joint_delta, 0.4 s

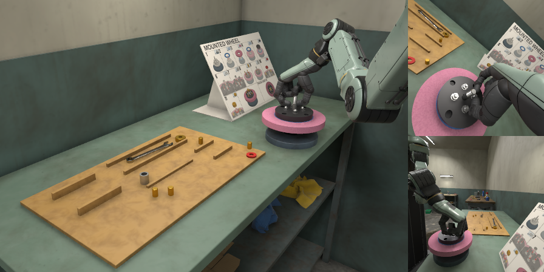R joints 39 35 77 28 -93 -53, 638 -315 102, -7 -2 -100, 94 34 -7, 1, tips 22 40 129, 29 68 131, 8 52 83, -13 49 73. Torso joints 693. Base. Camera -116 556 493, 75 -52 -41, -57 -82 0

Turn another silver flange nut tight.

R500619277558400144506t500496500i500505500m500500500r500500501
